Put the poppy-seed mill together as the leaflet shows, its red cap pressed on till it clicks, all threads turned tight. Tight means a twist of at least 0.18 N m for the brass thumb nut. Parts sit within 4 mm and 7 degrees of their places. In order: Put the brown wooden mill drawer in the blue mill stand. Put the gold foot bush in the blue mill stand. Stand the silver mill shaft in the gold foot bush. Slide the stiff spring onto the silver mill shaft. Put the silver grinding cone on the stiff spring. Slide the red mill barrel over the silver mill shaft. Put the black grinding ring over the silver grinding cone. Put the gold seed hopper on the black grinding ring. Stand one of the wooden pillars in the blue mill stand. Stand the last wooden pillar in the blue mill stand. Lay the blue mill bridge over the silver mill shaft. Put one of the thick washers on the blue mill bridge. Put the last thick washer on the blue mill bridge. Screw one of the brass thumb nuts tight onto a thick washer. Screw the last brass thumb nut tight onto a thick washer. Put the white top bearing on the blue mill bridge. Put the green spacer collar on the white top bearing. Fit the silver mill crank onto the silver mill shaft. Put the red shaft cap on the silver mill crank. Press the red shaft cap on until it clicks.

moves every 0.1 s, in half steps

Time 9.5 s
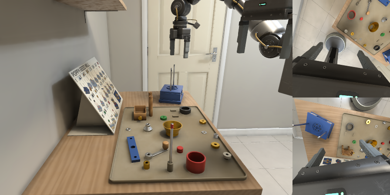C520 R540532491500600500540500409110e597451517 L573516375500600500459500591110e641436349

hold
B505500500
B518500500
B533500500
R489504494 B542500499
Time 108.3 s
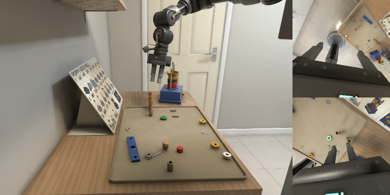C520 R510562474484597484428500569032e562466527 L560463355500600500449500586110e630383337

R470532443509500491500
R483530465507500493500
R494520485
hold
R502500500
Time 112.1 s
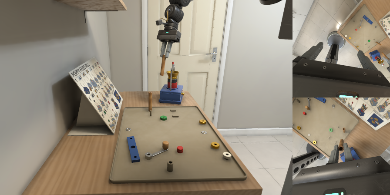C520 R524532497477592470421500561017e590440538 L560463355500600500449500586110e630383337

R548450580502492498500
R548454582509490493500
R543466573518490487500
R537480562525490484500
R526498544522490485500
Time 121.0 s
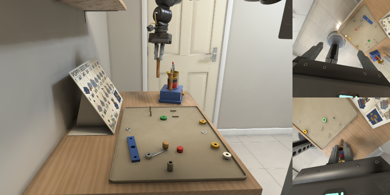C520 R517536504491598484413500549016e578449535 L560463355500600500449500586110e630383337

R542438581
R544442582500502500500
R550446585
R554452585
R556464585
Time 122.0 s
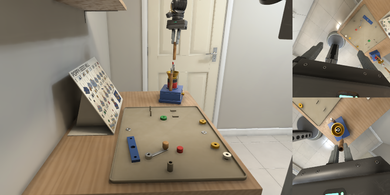C520 R544522545491598485414500551016e607431538 L561463355500600500449500586110e630383337

R508522511
hold
hold
hold
R499500494
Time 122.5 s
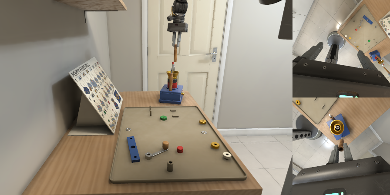C520 R545525546491599486414500551016e607433539 L560463355500600500449500586110e630383337

R495502491
R494504489
R494504489
R495506491
R497506493
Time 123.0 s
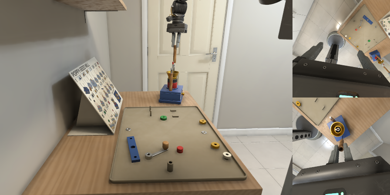C520 R543526544491599486414500551016e606433539 L560463355500600500449500586110e630383337

R500508498500502500500
R500510500
R500512500
R500510500
R502506500
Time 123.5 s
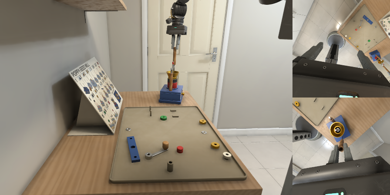C520 R543529544491599486414500551016e605435539 L560463355500600500449500586110e630383337

hold
R500500498
hold
hold
hold
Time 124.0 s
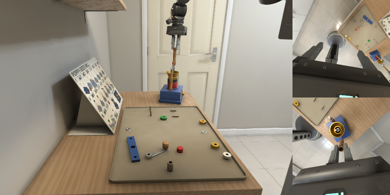C520 R543529544491599486414500551016e605435539 L560463355500600500449500586110e630383337

R500524500
R500552500
R500570498
R500578500e481542507
R500586500e477548507
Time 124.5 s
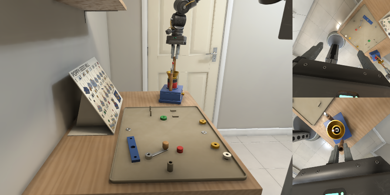C520 R543545544491599485414500551016e602441541 L560463355500600500449500586110e630384337

R500588500e471544504
R500578500e473540502
R500562498e478534501
R500538498
R500520498
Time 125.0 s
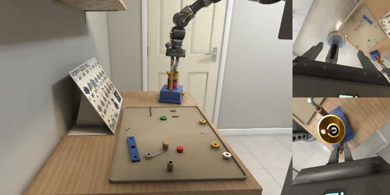C520 R543561544491599486414500551016e596451541 L560463355500600500449500586110e630383337

hold
hold
R500500498
hold
R500500498500500500510
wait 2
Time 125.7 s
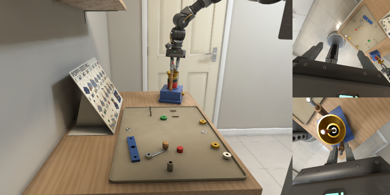C520 R543562544491599486414500551026e595451541 L560463355500600500449500586110e630384337

hold
R502496500
R503476505
R505452507500498500500
R504434503498494500500
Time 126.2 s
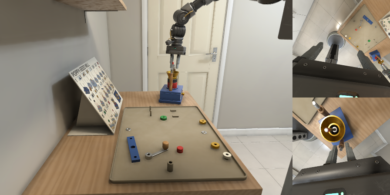C520 R544555545491599486414500550026e597449541 L560463355500600500449500586110e630384337

R503426494498490502503
R493434477496484501500e518474499
R483448455496480501505e503482496
R470468429493478503500e486494496
R462486407491476503503e474506496
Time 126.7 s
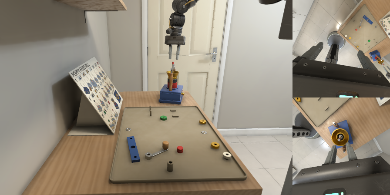C520 R540542533492598480407500536034e600442540 L561463355500600500449500586110e630384337

R455504398491476503500
R455514396494478501503
R459522397494484501500
R461526397496486501504
R461530397496486501500
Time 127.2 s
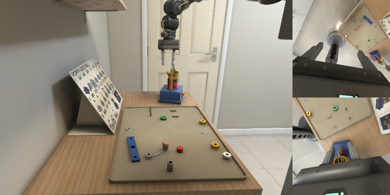C520 R528547506495596474402500519041e587449538 L560463355500600500449500586110e630384337

R461530399496488501500
R461534399496488499500
R459534399498490500500
R461536399498490502500
R463536399498490502500
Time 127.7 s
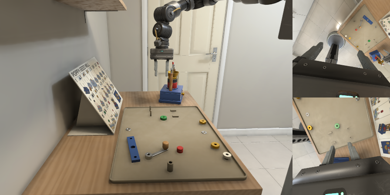C520 R518556480497596471400500509041e569461531 L560463355500600500449500586110e630384337

R463536399498492500500
R463536401498492500500
R463538401498492502500
R463538401500492502500e437544436
R463538401500492502500
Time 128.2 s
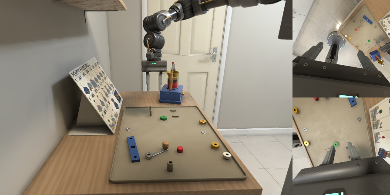C520 R508566454500595470400500502041e551475516 L560463355500600500449500586110e630383337

R463536401500492500500
R464540403498492500500
R463540401498492502500
R463540401498492502500
R463540401500492500500
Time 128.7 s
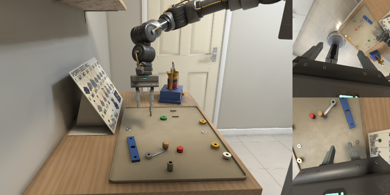C520 R498576428502595468400500494041e537487494 L560463355500600500449500586110e630383337

R464540401500492500500
R464540401498490502500
R466540406498488502500
R467540412498488502500
R474534429498488500500
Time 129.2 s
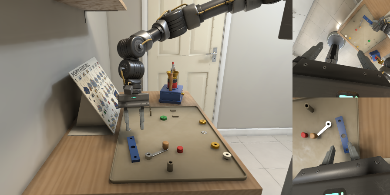C520 R489587404506594467401500484041e529495464 L560463355500600500449500586110e630383337

R485524455498490500500
R493512481498494502500
R499504496
hold
hold
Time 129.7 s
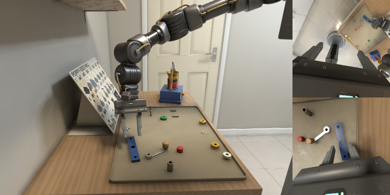C520 R488590400507594466402500480041e528497455 L560463355500600500449500586110e630383337

hold
hold
R500502498
R500502500
hold
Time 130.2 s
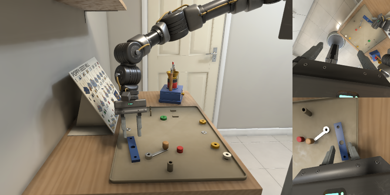C520 R487590399506594466402500481041e528497454 L560463355500600500449500586110e630383337

hold
hold
hold
R501518492
R502536486
R503544482
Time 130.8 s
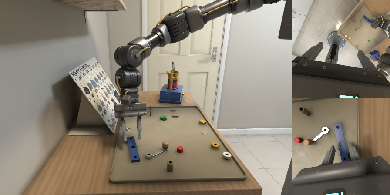C520 R488594398507594466402500480041e529499451 L560463355500600500449500586110e630383337

R500538484
R502530488
R503518494
hold
R500502498
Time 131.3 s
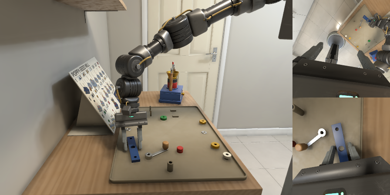C520 R488600396507594466402500481041e531503444 L560463355500600500449500586110e630383337

R500500500500500500474
hold
hold
hold
hold
hold
